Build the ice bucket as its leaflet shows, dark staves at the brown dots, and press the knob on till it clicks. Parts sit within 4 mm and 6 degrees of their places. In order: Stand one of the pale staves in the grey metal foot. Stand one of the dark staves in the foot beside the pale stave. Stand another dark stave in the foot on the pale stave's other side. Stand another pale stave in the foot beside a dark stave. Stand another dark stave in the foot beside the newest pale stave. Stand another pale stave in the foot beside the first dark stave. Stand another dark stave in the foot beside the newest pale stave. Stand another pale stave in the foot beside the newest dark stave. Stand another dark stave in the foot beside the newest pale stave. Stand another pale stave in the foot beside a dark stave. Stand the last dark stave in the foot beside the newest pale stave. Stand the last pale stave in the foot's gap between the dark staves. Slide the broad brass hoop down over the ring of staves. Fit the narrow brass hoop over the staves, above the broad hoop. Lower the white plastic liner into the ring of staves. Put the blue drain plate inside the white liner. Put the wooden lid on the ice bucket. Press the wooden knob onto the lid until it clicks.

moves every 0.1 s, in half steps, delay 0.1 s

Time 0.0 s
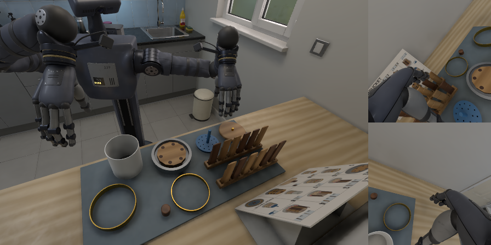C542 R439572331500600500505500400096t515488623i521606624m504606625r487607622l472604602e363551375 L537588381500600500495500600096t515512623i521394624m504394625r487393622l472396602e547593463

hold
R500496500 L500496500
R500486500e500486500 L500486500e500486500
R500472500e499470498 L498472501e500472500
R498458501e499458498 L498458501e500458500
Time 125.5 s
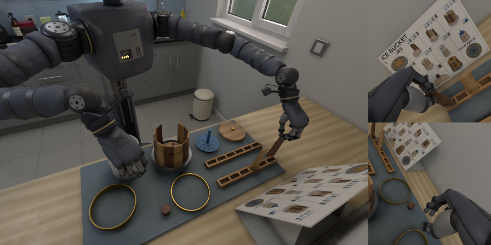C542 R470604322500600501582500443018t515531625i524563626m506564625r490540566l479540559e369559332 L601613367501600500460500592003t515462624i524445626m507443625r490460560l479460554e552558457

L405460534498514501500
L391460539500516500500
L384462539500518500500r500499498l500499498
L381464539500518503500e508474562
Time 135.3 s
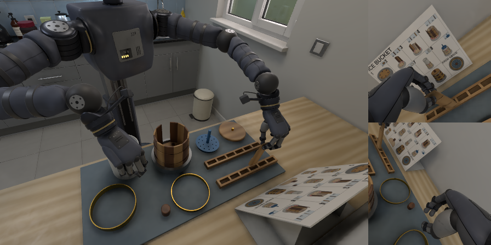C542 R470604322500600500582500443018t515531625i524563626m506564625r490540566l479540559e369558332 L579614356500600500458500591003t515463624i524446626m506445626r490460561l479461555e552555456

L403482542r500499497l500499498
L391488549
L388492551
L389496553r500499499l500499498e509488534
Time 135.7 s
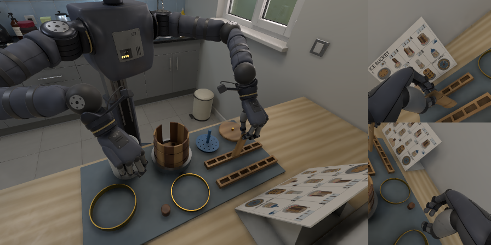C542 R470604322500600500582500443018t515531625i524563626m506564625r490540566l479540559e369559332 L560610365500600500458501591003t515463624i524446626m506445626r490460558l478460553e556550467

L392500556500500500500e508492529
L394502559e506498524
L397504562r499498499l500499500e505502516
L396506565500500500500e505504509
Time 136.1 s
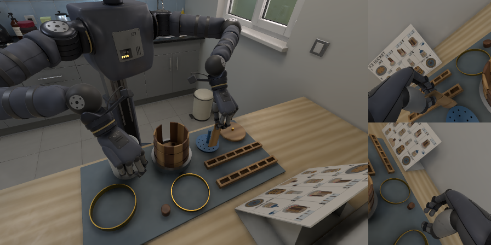C542 R470604322500600501582500443018t515531625i524563626m506564625r490540566l479540559e369559332 L536610377501600499458502591003t515463624i524446626m506445626r490459557l478459551e558549474

L397508567
L398508564
L395506554501500502500
L393502535500500500500e484516437
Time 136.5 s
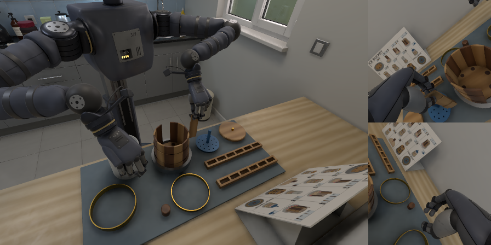C542 R470604322500600500582500443018t515531625i524563626m506564625r490540566l479540559e369559332 L514611391501600498458503590003t515463624i524446626m506445626r490457556l478458551e558551474

L392498508e473512407
L399496487e460508392
L418500472500500500500e461508407
L445502472
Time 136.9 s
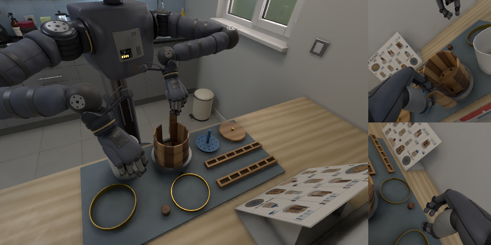C542 R470604322500600500582500443018t515531625i524563626m506564625r490540566l479540559e369559332 L492611394501600497457503590002t515463624i524446626m506444626r490457556l478458551e552554456

L472506484
L492506496
L500504500
hold
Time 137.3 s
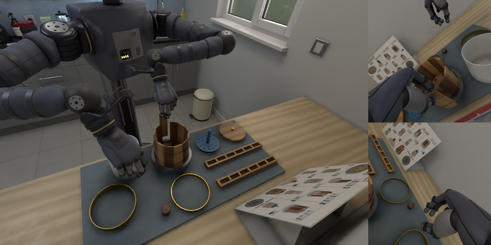C542 R470604322500600500582500443018t515531625i524563626m506564625r490540566l479540559e369559332 L484612390502600497457503590003t515463624i524446626m506444626r490457556l478458551e547555447

hold
L506504488500498500500
L511508479499494498500t502491497m500505497
L513508477499494498500
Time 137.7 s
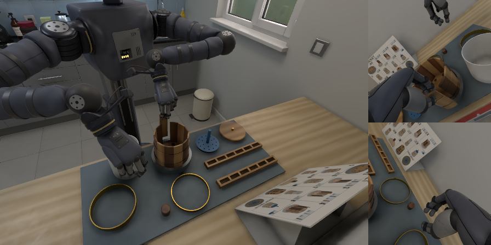C542 R470604322500600500582500443018t515531625i524563626m506564625r490540566l479540559e369559332 L485612389501600497457503590003t515463624i524446626m506444626r490457556l478458551e547556447

L509506483499496498500
L506508488497496500500
L501510494
hold
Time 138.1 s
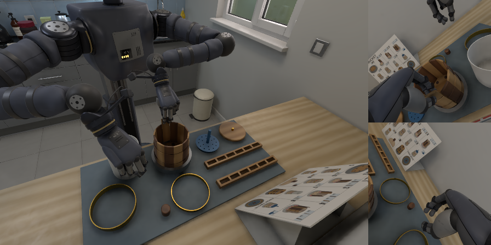C542 R470604322500600500582500443018t515531625i524563626m506564625r490540566l479540559e369559332 L487614385502600496453505588003t515463624i524446626m507445625r490457556l478458551e546557446

hold
L501500502
hold
hold
hold
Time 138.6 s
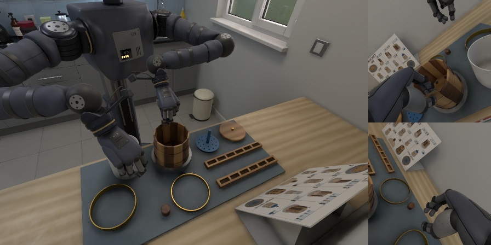C542 R470604322500600500582500443018t515531625i524563626m506564625r490540566l479540559e369559332 L487615385502600496453505588003t515463624i524446626m507445625r490457556l478458551e546558446

L500500500501500502500
L500502500502500503500
L500508500
L500516500
L500524500e495508496
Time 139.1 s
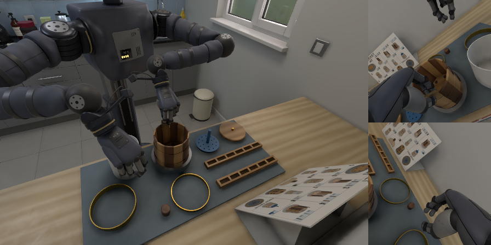C542 R470604322500600500582500443018t515531625i524563626m506564625r490540566l479540559e369559332 L487615385501600497453503588003t515463624i524446626m507445625r490457556l478458551e546559446

L500528500
L500518500
hold
hold
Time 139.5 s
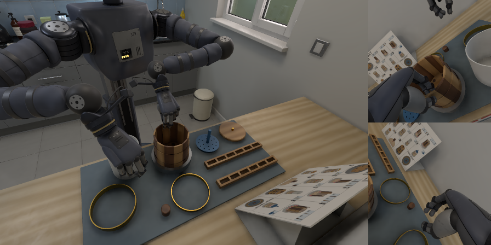C542 R470604322500600500582500443018t515531625i524563626m506564625r490540566l479540559e369559332 L487620384501600497453504588002t515463624i524446626m507445625r490457556l478458551e546561446

Lt501495499i499503499m499502499
Lt500499500i500501500m500501500
Lt500502500i500498500m500499500
Lt500503500i500497500m501497500
Lt500503500i500496500m500496500
Lt500505500i500492500m500494500r500501502l500501501
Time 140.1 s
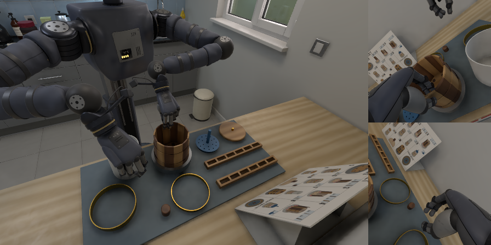C542 R470604322500600500582500443018t515531625i524563626m506564625r490540566l479540559e369559332 L487620385501600497453503588006t515465624i524444626m507444625r490457556l478458551e546561446

Lt500503500i500494500r501503503l501502505
Lm500496500r500502506l500501503
Lr500501504l501502505
Li499500500m499499500l501501504
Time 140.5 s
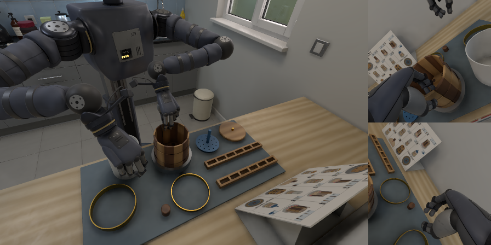C542 R470604322500600500582500443018t515531625i524563626m506564625r490540566l479540559e369559332 L487621385501600497453503588017t515469624i524437626m507438625r490460559l478460554e546561446

L500484500r500500502
L500456500r500500502
L501434502r500500502l500500502
L500426503r500500502e504450499
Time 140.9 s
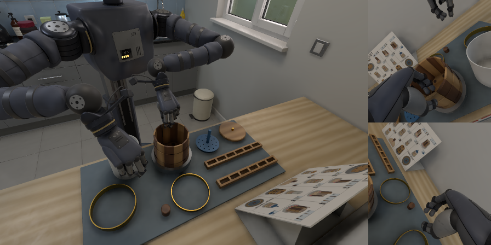C542 R470604322500600500582500443018t515531625i524563626m506564625r490540566l479540559e369559332 L487618384501600497453503588017t515469624i523437626m506437625r490460563l479461558e546559446

L498440501r500500502e500460497
Lr500500502
L500494500
hold
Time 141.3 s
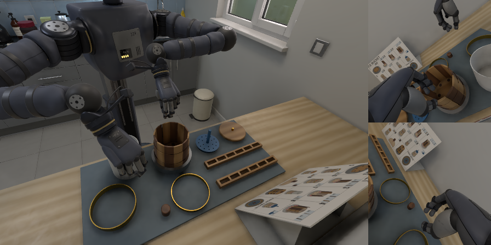C542 R470604322500600500582500443018t515531625i524563626m506564625r490540566l479540559e369558332 L487604385501600496453504588017t515469624i523437626m506437625r490460565l478461560e547551446

hold
B500500495
B500500481
R497500500 L497500500 B500500465
